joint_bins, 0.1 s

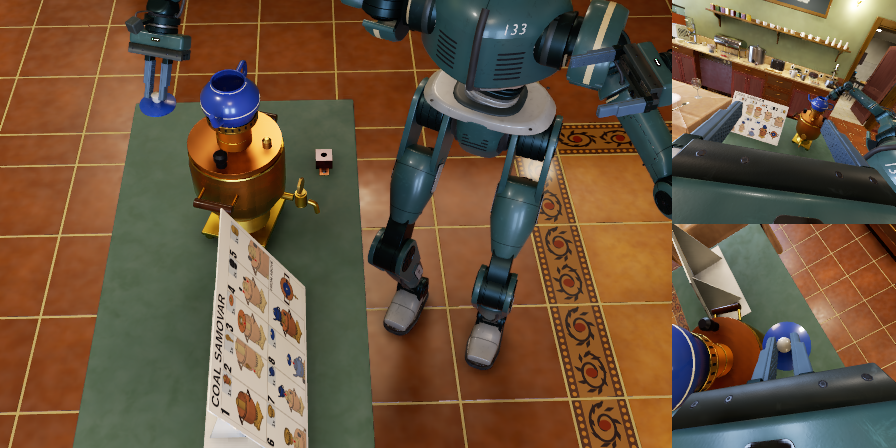R joints 109 97 -91 92 -84 75 -14, 434 -564 341, 56 9 -83, 16 -99 0, 19. L joints 42 43 32 134 -74 86 10, 325 235 557, 57 -82 -7, -82 -57 3, 110. Torso joints 392. Base. Camera 1464 292 1462, -59 -26 -76, -41 91 0

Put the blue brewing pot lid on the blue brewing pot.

132 126 139 132 127 142 136 0 128 128 128 128 128 128 128 255 128 128 128 128
